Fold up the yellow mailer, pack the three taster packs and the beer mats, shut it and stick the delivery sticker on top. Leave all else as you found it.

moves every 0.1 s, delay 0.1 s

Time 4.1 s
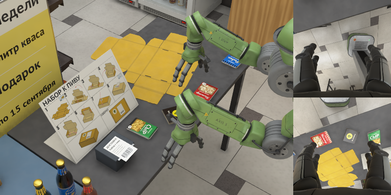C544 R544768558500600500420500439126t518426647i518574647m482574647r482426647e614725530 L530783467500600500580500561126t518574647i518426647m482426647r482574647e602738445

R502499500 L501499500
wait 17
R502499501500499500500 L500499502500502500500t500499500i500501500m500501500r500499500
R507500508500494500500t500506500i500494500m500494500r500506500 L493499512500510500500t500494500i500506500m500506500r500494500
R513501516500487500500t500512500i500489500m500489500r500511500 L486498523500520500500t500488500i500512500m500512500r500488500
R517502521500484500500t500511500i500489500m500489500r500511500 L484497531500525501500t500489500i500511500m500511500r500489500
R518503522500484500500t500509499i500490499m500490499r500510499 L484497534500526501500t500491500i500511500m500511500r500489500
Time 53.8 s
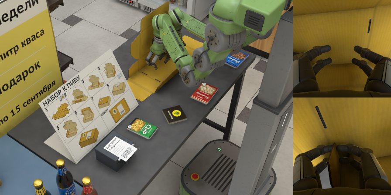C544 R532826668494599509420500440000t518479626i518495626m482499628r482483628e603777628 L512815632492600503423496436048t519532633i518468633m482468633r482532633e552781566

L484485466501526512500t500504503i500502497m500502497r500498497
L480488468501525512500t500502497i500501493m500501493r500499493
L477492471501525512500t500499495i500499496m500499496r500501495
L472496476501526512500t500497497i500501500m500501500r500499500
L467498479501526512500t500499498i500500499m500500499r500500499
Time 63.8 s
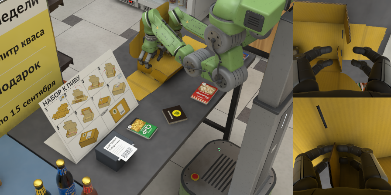C544 R532826669494599509420500440000t518479626i518495626m482498629r482482628e603777628 L504802618500600500437500423046t519531630i518469630m482469630r482531631e550753559

hold
L498505503500501500500t500502501i500497502m500498502r500502502
L496510504500502500500t500504505i500495506m500495506r500505505
L497518503500502500500t500504505i500495505
L499525501m500497503
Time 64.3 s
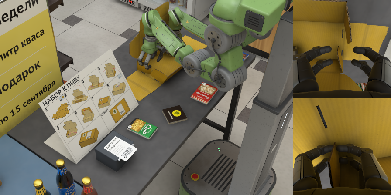C544 R532826669494599509420500440000t518479626i518495626m482498629r482482628e603777628 L503805619500600500435500424053t519534634i518465634m482466634r482535634e550755560

L500527501
L500524501
L500517501
L500510501
L500505501
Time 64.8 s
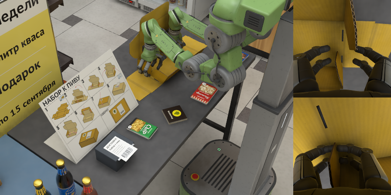C544 R532826669494599509420500440000t518479626i518495626m482498629r482482628e603777628 L503816619500600500435500424056t519535636i518464636m482464636r482536635e550760560

hold
hold
hold
L499501501t500495495i500505495m500505495r500495495
L499502501
L499503500i500505496m500504496r500495496
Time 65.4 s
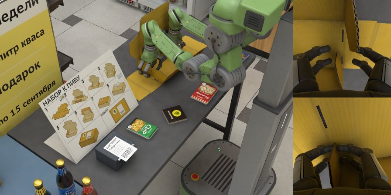C544 R532826669494599509420500440000t518479626i518495626m482498629r482482628e603777628 L503817619500600500435500424047t519531632i518468632m482468632r482532632e550760559

Li500504499m500504499r500496499
L500502500i500505500m500505500r500495500
Lt500499500i500505500m500505500r500495500
Lt500498500i500505500m500505500r500495500
L499502501t500496500i500505500m500505500r500495500
